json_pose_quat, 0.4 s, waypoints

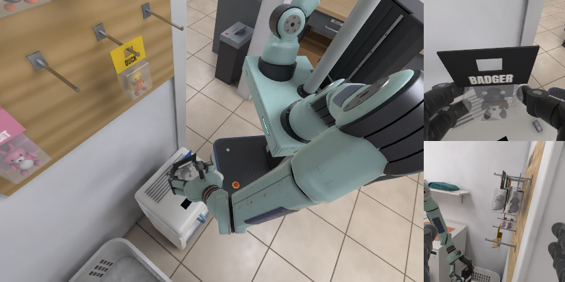R 377 -142 1424, 55 83 -7, 83 -55 8, 152, tips 0 -92 177, 15 90 178, -15 90 178. L 510 272 881, 31 -72 -62, -92 -40 0, 64, tips 0 43 176, 15 -44 178, -15 -44 178. Camera 540 574 1553, -17 -52 -84, -98 15 11
{"right": {"position": [0.377, -0.142, 1.424], "rotation": [0.298, -0.630, -0.371, -0.614], "gripper": 0.152, "thumb": [0.000, -0.092, 0.177], "index": [0.015, 0.090, 0.178], "middle": [-0.015, 0.090, 0.178]}, "left": {"position": [0.510, 0.272, 0.881], "rotation": [0.240, 0.752, -0.494, 0.366], "gripper": 0.064, "thumb": [0.000, 0.043, 0.176], "index": [0.015, -0.044, 0.178], "middle": [-0.015, -0.044, 0.178]}}

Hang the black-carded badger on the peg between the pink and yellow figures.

{"left": {"position": [0.569, 0.296, 1.023], "rotation": [0.203, 0.799, -0.411, 0.389], "gripper": 0.049, "thumb": [0.000, 0.022, 0.172], "index": [0.015, -0.027, 0.175], "middle": [-0.015, -0.027, 0.175]}}
